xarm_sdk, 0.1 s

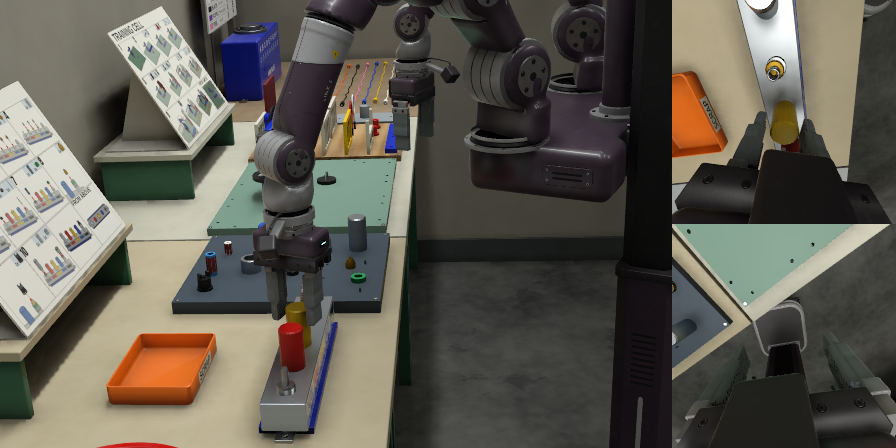R 351 -80 155, 0 0 -100, 0 -100 0, 94. L 232 546 79, 0 0 -100, -100 -8 0, 44. Base. Camera -443 1526 648, 49 -80 -35, -86 -50 -6
right.set_servo_cartesian([351.5, -80.0, 155.1, 179.9, 0.1, 0.0])
right.set_gripper_position(850)
left.set_servo_cartesian([232.1, 545.7, 78.6, 179.9, -0.1, -85.6])
left.set_gripper_position(394)
base.move(0.0, 0.0, 0.0)

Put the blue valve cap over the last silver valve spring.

right.set_servo_cartesian([351.6, -80.2, 155.1, 179.9, 0.2, 0.0])
left.set_servo_cartesian([231.9, 546.0, 87.4, 179.9, -0.1, -85.6])
left.set_gripper_position(399)
base.move(0.1, 0.0, 0.0)
